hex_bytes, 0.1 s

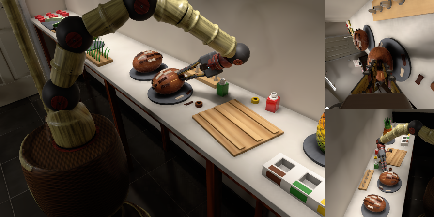R 38 560 1092, -73 48 48, 29 86 -43, 18. Base. Camera 1510, -6 55 83, 99 11 0

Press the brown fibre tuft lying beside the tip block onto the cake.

800800800800800800DD2800800800
